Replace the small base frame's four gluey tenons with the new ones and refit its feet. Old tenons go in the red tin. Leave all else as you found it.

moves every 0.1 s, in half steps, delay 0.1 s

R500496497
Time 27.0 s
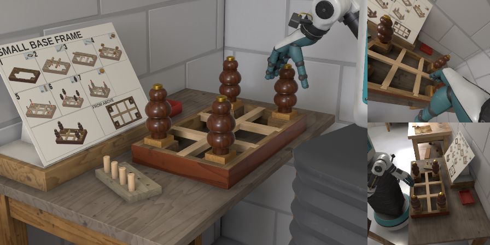C520 R566593582500600500437500578096t515488623i521606624m504606625r487607622l472604602e639597550

hold
Ri501500500r500489501l500498501
Ri502500500m501500500r500458494l502476507
Ri502500500m502500500r502437467l506446496
Rm502500500r503450448l507440468
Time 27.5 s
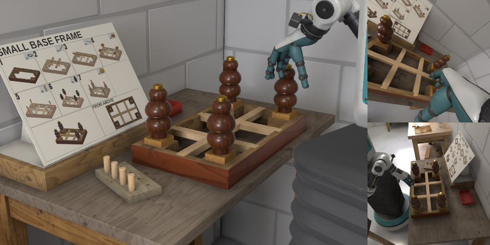C520 R566592582500600500437500578096t515488623i523605624m505606625r487576620l473588608e639596550

Rl505462455
Rl501489465
Rl500500486
Rr500501495l500501494
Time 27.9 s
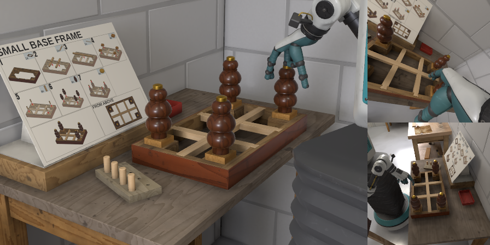C520 R566592582500600500437500578096t515488623i523606624m506606625r490539571l479538566e639596550

R499492496
R499476496e504480499
R497458497e504462496
R499446499e504448496
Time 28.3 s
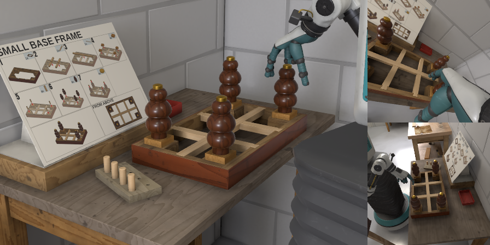C520 R566591582500600500437500578096t515488623i523606624m506606625r490540566l478539560e639595551

R500446497e503450497
R500448497e503452497
R499452496e504454496
R499460496e507458493
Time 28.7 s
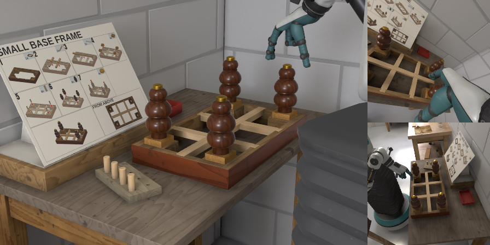C520 R566578582500600500437500578096t515488623i523606624m506606625r490540566l479539560e638585550

R499472499e510464488
R499486499e510478491
hold
hold
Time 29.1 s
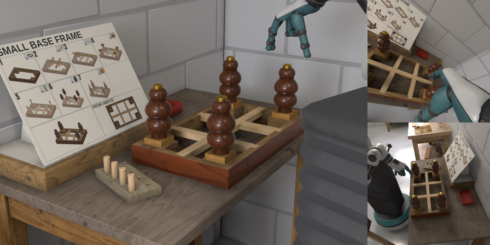C520 R566573582500600500437500578096t515488623i523606624m506606625r490540566l479539560e638577548

hold
hold
hold
R499496496
R496496493500500503500
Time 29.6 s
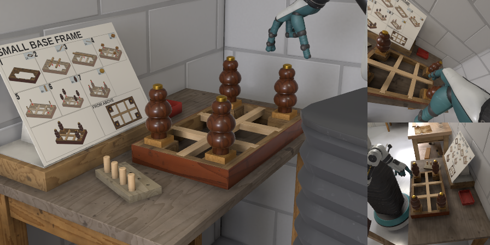C520 R566574583500600500437500578096t515488623i523606624m506606625r490540566l479539560e638578548

R492498491497500506500
R489498491494502508500
R485498487492502512500
R482498481489502515500
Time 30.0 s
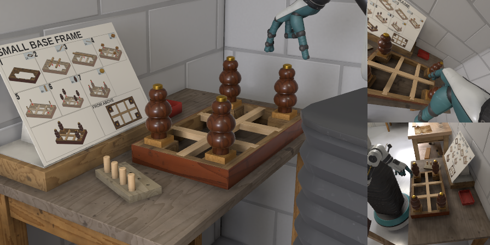C520 R565574581496600497437500578096t515488623i523606624m506606625r490540566l479539560e639578548

R480498478487502518500
R478498476484504521500
R476496474481504523500
R473494471478506526500
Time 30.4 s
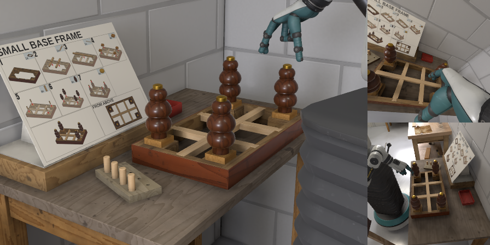C520 R560574577483598488439499579096t515488623i523606624m506606625r490540566l479539560e641579546

R470490468472508529500
R470486465469508531500
R470482462463508534500
R473478462458510534500
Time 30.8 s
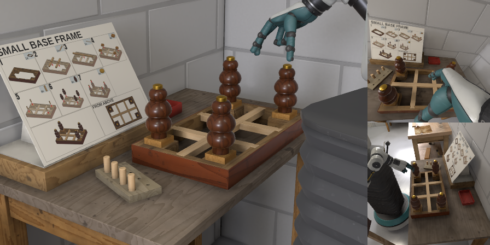C520 R554572570463588471443503582096t515488623i523606624m506606625r490540566l479539560e643580544

R475470464452512536500
R477464464448514538500
R481458468440516539500
R485454475435516536500
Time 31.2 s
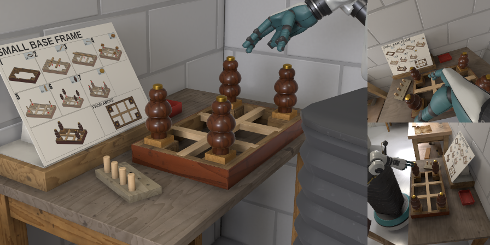C520 R547566562439561449448517583096t515488623i523606624m506606625r490540566l479539560e647582541

R491448484428518537500
R495444494423520538500
R503440506416520536500
R511440520411518536500
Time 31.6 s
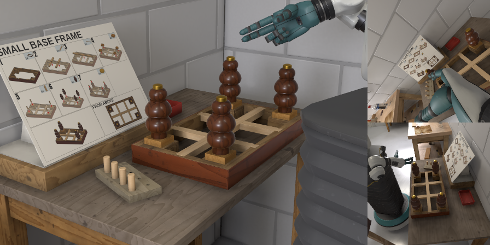C520 R545554558421511439450545574096t515488623i523606624m506606625r490540566l479539560e652583538

R518440535405520539500
R526444549401520537500
R533452562399518538500
R540460572401516540500
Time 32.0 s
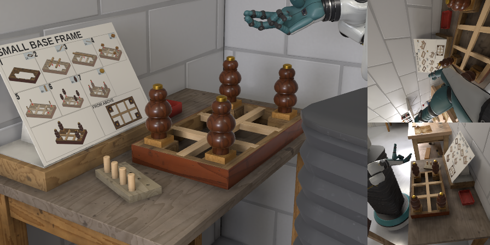C520 R548541565418460459444569545096t515488623i523606624m506606625r490540566l479539560e658583534

R546466580402514539500
R549472583407512537500
R550476584412512538500
R551480581419512539500
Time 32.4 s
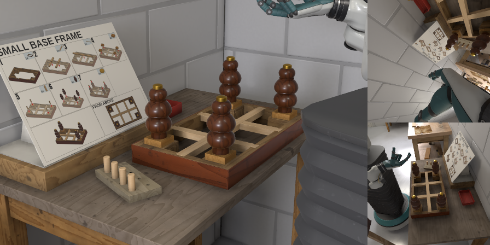C520 R559531586435426517424565495096t515488623i523606624m506606625r490540566l479539560e663582531

R549482577425510539500
R547484574429508538500
R543486570434508534500
R537488567439508532500
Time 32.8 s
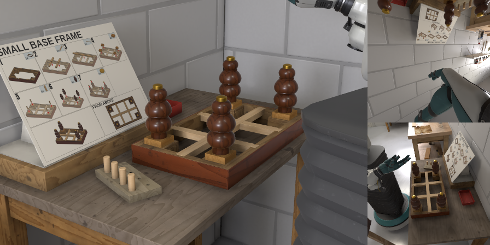C520 R572528605458435563409532472096t515488623i523606624m506606625r490540566l479539560e667580531

R530492562441508530500
R525498559441506527500
R520506555442506526500
R518514552440506523500e498486518
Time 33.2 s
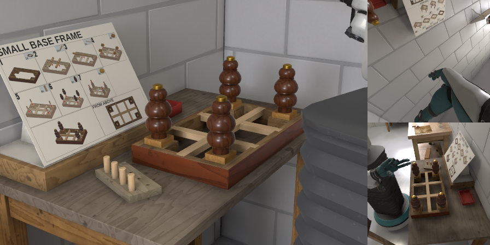C520 R580529620472463589405498469096t515488623i523606624m506606625r490540566l479539560e669576535

R511522547438506519500
R504544543430506516500
R503536535430506516500
R503550527430508516500
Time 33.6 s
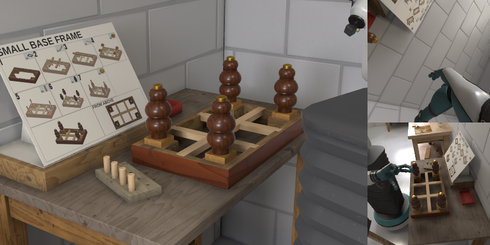C520 R584537631480503598406472481096t515488623i523606624m506606625r490540566l479539560e668573539

R504554519434510512500
R501552513439512507500
R500550508443514506500
R497548503446514506500
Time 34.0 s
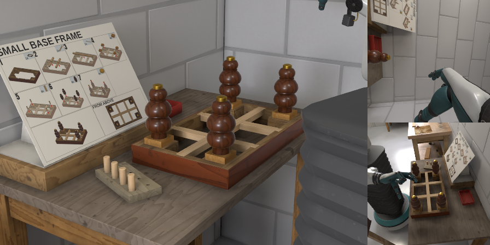C520 R585550636484547587409459505096t515488623i523606624m506606625r490540566l479539560e664572543

R496546498450516505500
R494540497455516504500
R490538493457516504500
R488534490459514503500
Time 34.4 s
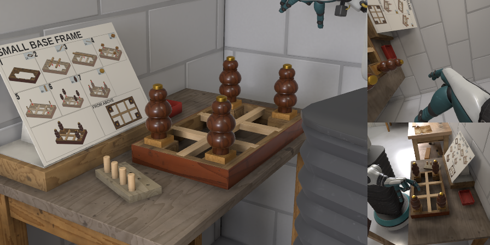C520 R585562636490575565412462530096t515488623i523606624m506606625r490540566l479539560e654575546

R485530487462514500500
R484524485465514500500
R482522481467512500500
R481518479469512499500
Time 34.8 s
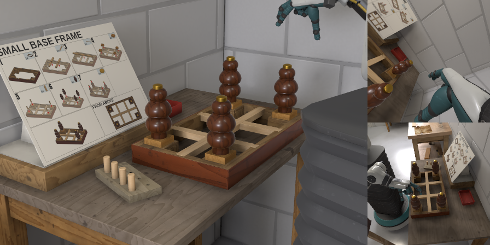C520 R582570633494591541417472549096t515488623i523606624m506606625r490540566l479539560e642576548

R480514478472510499500
R480510478475508499500
R481508477476508498500
R482504478479506498500
